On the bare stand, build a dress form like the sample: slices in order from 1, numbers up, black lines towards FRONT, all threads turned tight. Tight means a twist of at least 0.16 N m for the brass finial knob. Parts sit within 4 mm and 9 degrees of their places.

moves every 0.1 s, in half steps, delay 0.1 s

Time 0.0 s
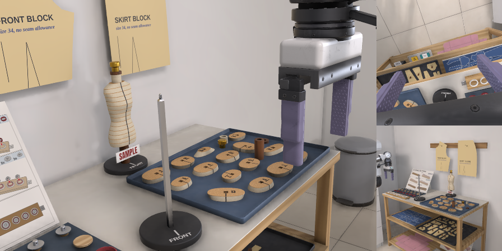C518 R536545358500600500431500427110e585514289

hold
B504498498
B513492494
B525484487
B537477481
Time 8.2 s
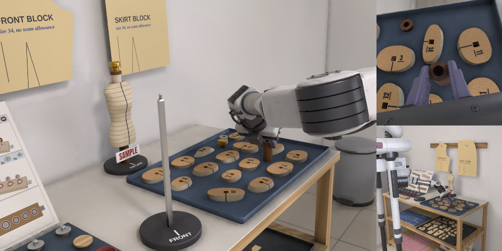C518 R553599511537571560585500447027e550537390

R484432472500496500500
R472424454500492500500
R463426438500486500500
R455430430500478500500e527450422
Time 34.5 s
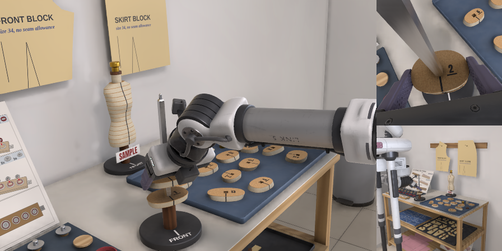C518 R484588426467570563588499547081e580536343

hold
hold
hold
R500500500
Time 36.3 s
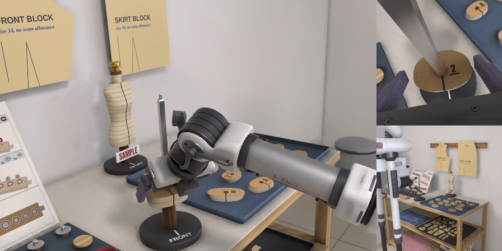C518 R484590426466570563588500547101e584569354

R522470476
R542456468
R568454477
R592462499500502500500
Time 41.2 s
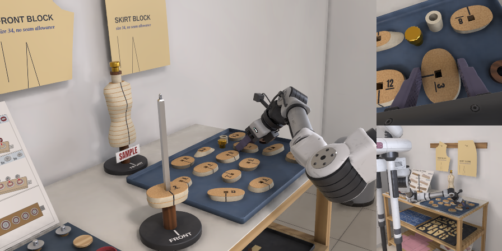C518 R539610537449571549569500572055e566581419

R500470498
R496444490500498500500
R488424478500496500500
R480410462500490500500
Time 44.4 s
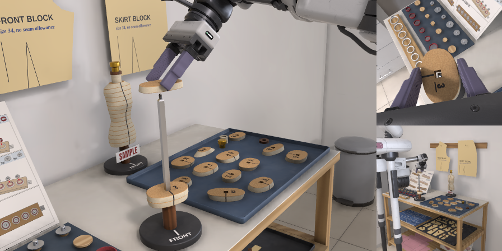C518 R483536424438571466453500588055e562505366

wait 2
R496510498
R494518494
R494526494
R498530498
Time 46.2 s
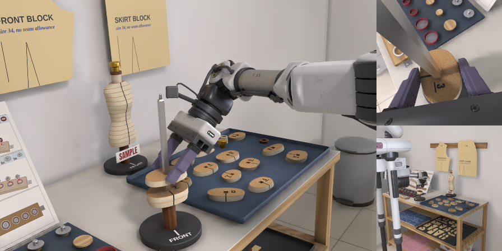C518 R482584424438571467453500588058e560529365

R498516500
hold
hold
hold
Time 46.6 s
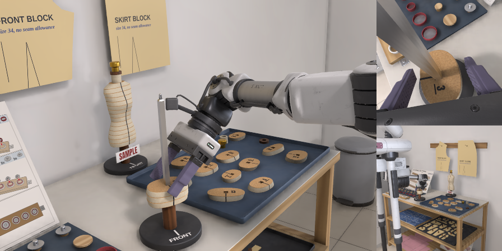C518 R482587424438571467453500588075e560530365

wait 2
R508490504
R518480512
R532474532500498500500
R541474554500494500500
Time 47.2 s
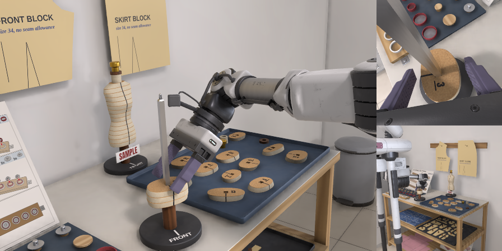C518 R485584426438571467453500588075e560529366

R543488580498486500500
R539504596498480500500e453478602
R537518606500478500500
R533518606500478500497
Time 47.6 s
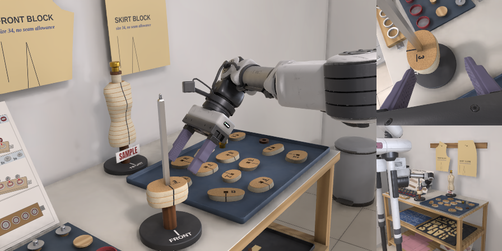C518 R493583443442571460444500583075e551527384

R531524606500478500500
R529526606500478500500
R529530606500486500500
R529530606500494500500
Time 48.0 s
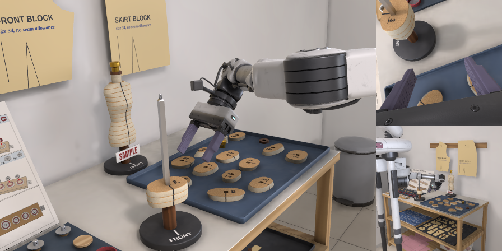C518 R499588465449571451431501573072e547533409

R529532606
R527534604
R525538596e517438616
R523536584
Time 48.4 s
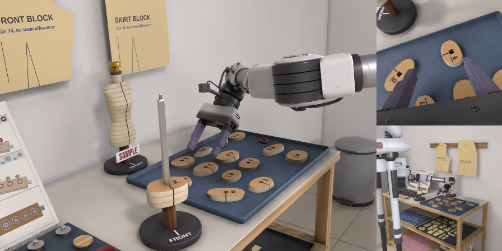C518 R505595487450571450431501572072e550532433

R513522558502498502500
R514524536
R504512516
hold
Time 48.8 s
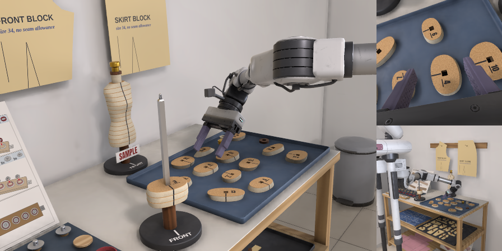C518 R507600498449570450430500572072e553531443

hold
R496508496
R490518494500498500500
R486532490
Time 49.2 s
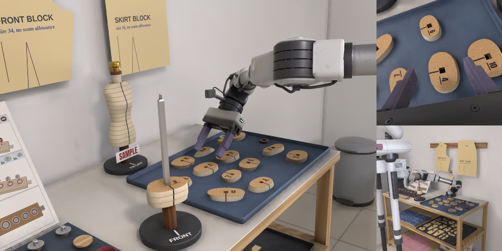C518 R507602498449570450430500572072e553532443

R486542488500496500500
R490538492
R496528496500500500477
R500516500
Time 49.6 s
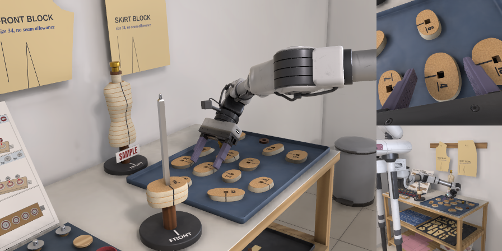C518 R505609496450570449429500570072e553536444

R500512500
hold
hold
hold
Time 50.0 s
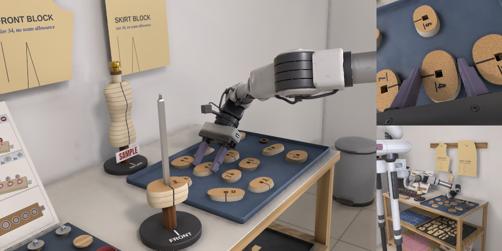C518 R505611496450570449429500570054e553537444

hold
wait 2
R500488500
R500470498
R498440492
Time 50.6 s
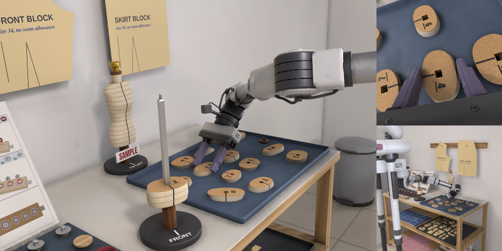C518 R505609496450570449429501571052e553535443

R496416486502504500500
R490400476502510500500
R488394466500514500500
R486394458498514500500
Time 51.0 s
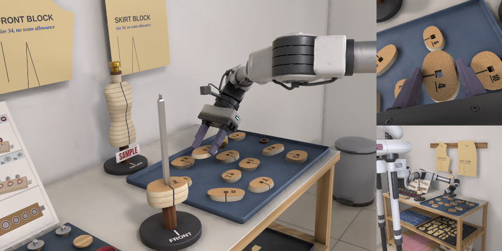C518 R503592492448571453433500574052e550523433

R486394456498514500500
R486396452500516500500
R485398450500516500500
R483402446500516500500
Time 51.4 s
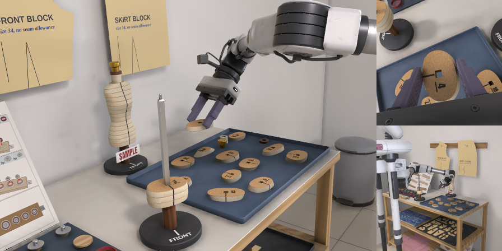C518 R501570483442571459442500581052e549508418

R481404442500516500500
R479406438500514500500
R479410432500512500500
R477416426e523448426
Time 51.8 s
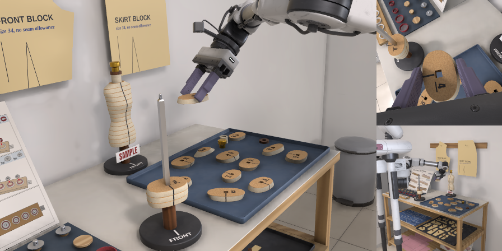C518 R497549470438571465451500587052e553496401

R475424420
R471434414
R469450406e525494424
R467466398498500500500e521516418
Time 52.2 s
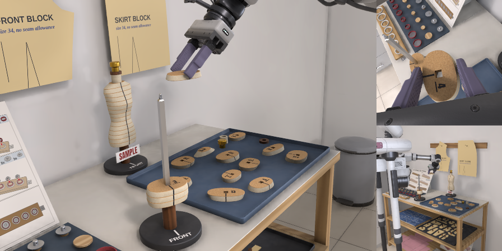C518 R491534453438571467452500588052e559489386

R465486394e523520418
R467508400
R471520412
R481524436
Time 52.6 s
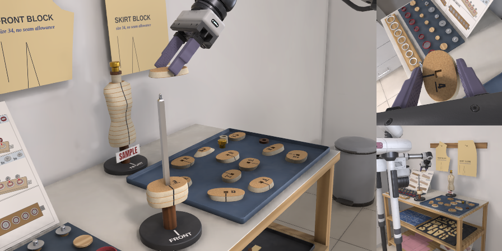C518 R485533432438571466452500588052e564493370

R486516460
R494508484
R498504494
hold
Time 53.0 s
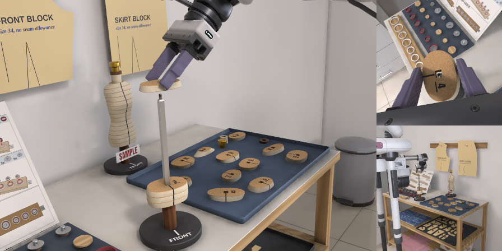C518 R483535424438571466452500588052e565494367

hold
R500508498
R498518496500502500500
R498526496
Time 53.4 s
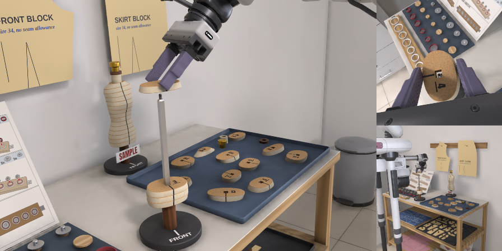C518 R483537424438571466452500588052e565495366

R498528498
R500534500
R500544500
R498566500
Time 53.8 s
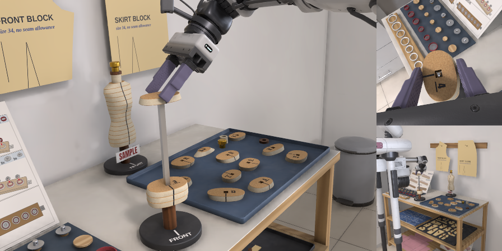C518 R482543423437571467453500588052e565499365

R498584500
R498594500
R498596500
R498598500500500500504
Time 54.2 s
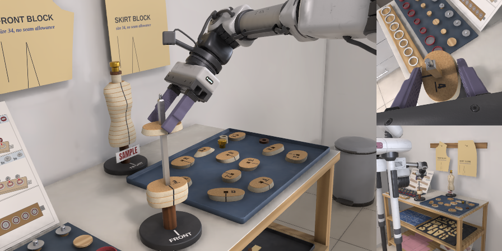C518 R482561424438571467453501588055e562508365

R498594498
R498580498
R498562500500500502518
R498542500
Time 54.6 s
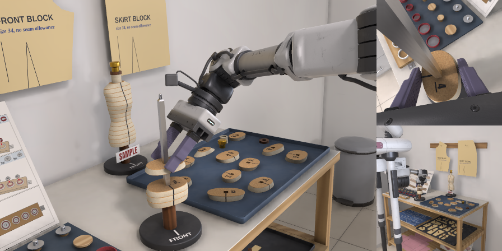C518 R482578424438571467453500588055e560516366

R498530500
R498514498
R498506498
hold
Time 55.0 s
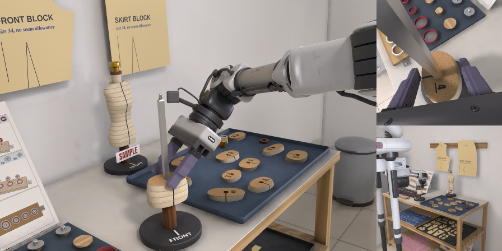C518 R482584423437571467453500588073e560519366

hold
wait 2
R508492504
R518482510
R538474522500498500500
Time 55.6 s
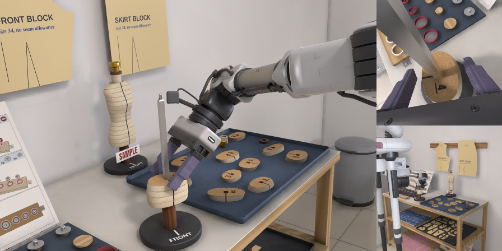C518 R483583424437571467454500589073e560518366

R556474537498494500500
R571488551498488500500
R579508561500482498497
R583522567500478498500e467500570
